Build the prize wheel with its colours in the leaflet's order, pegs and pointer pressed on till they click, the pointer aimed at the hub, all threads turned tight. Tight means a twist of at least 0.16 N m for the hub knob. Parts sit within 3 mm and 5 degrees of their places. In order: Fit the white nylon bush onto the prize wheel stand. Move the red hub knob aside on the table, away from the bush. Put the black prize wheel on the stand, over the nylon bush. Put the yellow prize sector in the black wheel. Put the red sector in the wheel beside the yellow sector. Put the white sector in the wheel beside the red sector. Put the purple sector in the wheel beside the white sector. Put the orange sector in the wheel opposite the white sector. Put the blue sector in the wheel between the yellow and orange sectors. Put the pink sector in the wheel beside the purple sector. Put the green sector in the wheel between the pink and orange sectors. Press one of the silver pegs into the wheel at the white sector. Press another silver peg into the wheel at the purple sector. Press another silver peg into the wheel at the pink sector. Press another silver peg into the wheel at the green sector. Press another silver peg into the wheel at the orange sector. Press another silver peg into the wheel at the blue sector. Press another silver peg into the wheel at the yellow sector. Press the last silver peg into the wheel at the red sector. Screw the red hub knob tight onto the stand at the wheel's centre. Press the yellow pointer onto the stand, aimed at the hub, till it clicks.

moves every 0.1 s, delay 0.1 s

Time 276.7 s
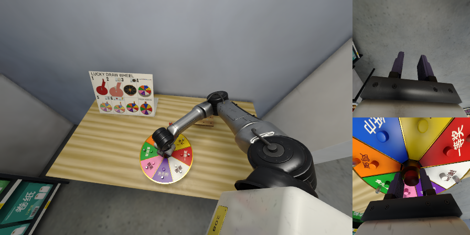C556 R486663301500600500595500470039e553612347 L412640192500600500600500493034e415576113 E444557

R500500500500444500500
R500500500500444500500
R500500500500443500500
R500500500500443500500
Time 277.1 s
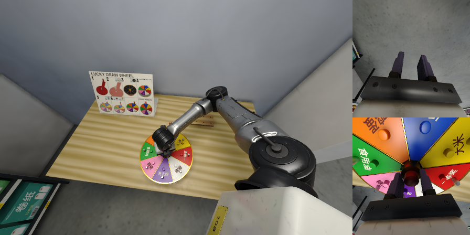C556 R486663301499600500587501550039e551607350 L412640192500600500600500493034e415576113 E444557

R500500500501444500500
R500500500501444500500
R500500500500444499500
R500500500500444499500
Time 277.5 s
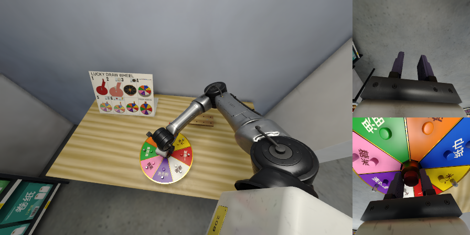C556 R486663301500600500521500598039e549602351 L412640192500600500600500493034e415576113 E444557

R500499500500448500500
R500499500500457500500
R500500500500470500500e495491502
R500500500500485500500
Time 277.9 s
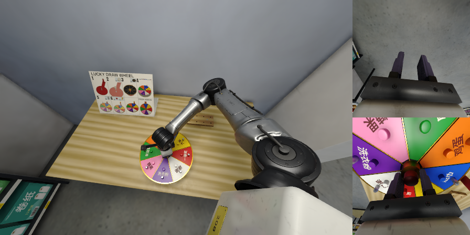C556 R486663301500600500460500592039e547598352 L412640192500600500600500493034e415576113 E444557

R500500500
hold
R500500500500501500482
hold
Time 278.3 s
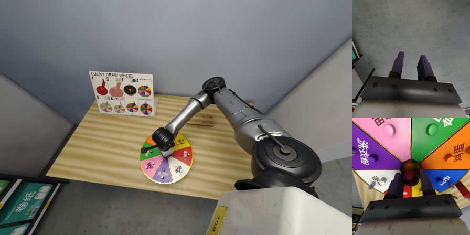C556 R486663301500600500456500590039e546598353 L412640192500600500600500493034e415576113 E444557

R500500500
hold
hold
hold
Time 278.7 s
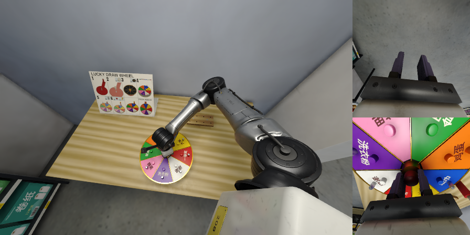C556 R486663301500600500456500590031e546598353 L412640192500600500600500493034e415576113 E444557

hold
hold
R500500500500512500500
R500500500500526500500
R500500500500539500500
